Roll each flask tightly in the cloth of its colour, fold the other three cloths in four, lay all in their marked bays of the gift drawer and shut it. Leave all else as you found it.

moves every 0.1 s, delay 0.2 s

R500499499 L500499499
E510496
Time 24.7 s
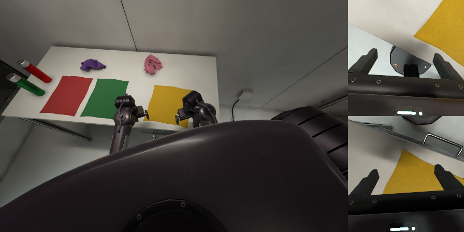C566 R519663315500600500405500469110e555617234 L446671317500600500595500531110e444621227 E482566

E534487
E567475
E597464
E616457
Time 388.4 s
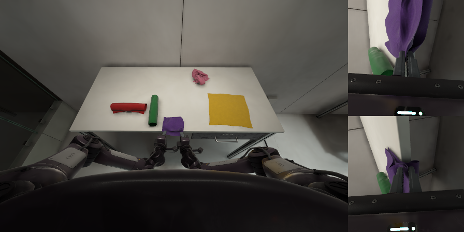C558 R512690332487546588500588453024e581611270 L485688335512546588500589453004e420606280 E500558

R500507497e495501501
R500507498
R500505499
R500503499
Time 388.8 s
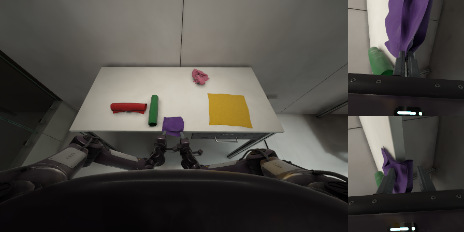C558 R513692330487546588500589453049e579612269 L485688335512546588500589453004e420606280 E500558

R500501499
hold
hold
hold
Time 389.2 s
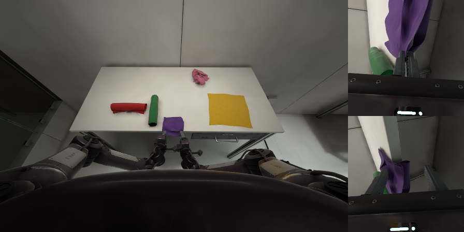C558 R512694330487546588500588453072e579612269 L485688335512546588500589453004e420606280 E500558

R500499502
R500500504
R500500507
R500500510500501500500
R500501512
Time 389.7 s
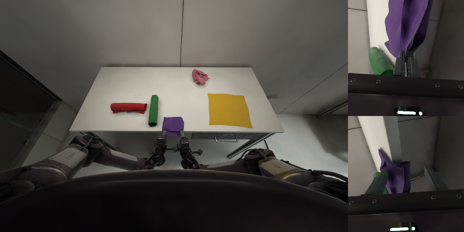C558 R512694332487546588500588453072e579612269 L485688335512546588500589453004e420606280 E500558

R500501512
R501500512
R500500511
R500500508499500500500
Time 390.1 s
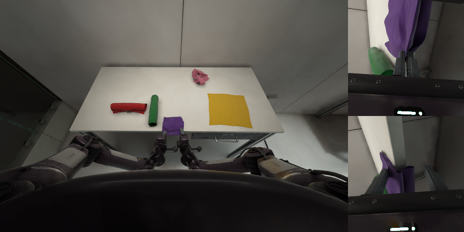C558 R513694337488546588500588453072e578612271 L486688335512546588500589453004e420606280 E500558

R500500505
R500500502
hold
hold
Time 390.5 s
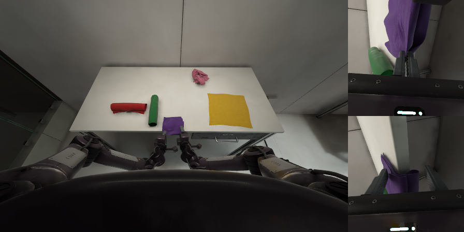C558 R513695340488547587500588453072e578612271 L485688335512546588500589453004e420606280 E500558

hold
R500498499
R500495499
R500492499501500500500
R500490499
